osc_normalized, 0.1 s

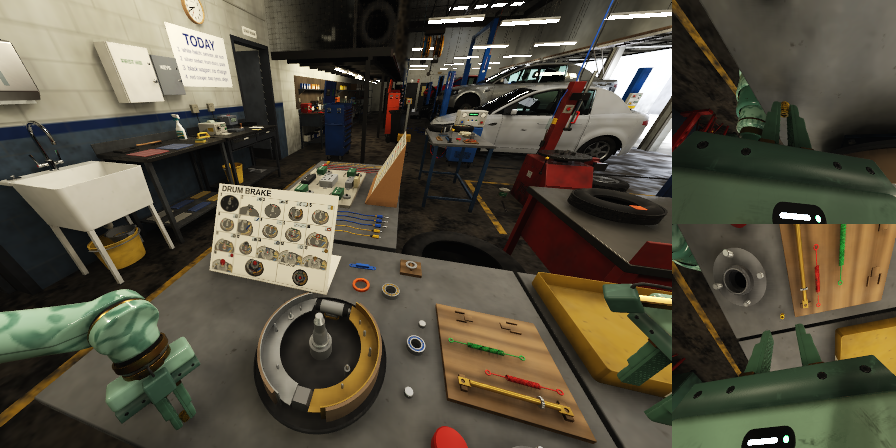R 383 -327 1065, 0 -1 -100, 100 0 0, 32. L 253 330 897, -16 -33 -93, 89 -45 0, 11. Base. Head 14 31. Camera 155 22 1395, 83 21 -51, 25 -97 0

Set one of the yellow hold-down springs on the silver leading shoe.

[0.000, 0.000, 0.000, 0.000, 0.000, 0.000, 0.41, 0.077, 0.026, 0.038, -0.012, -0.002, 0.204, 0.88, 0.000, 0.000, 0.000, 0.000, 0.000]
